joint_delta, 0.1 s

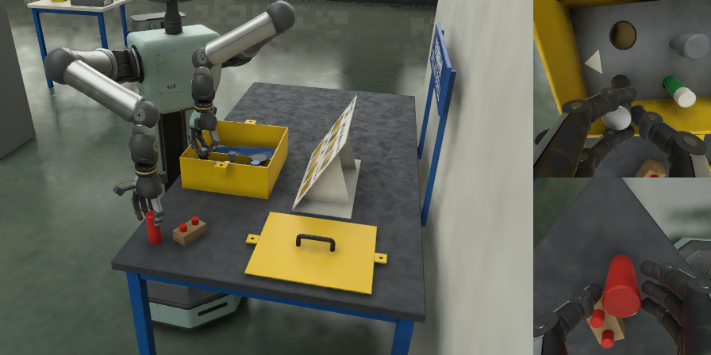R joints 116 37 -130 89 -67 20 -50, 586 -302 88, 0 -1 -100, -99 -15 1, 41, tips 0 -30 145, 23 28 147, 0 29 146, -23 28 146. L joints 122 7 -107 124 -60 18 67, 350 -31 137, 0 -4 -100, 78 62 -2, 24, tips 0 17 144, 23 6 142, 0 -25 147, -23 8 142. Torso joints 666. Base. Camera 1802 -623 912, -75 44 -49, 50 87 1

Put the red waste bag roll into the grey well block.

R500500500500500500500492t500505500i500495500m500496500r500495500 L498500498499501498499485t500488495i500500500m500521492r500500500 B500500500
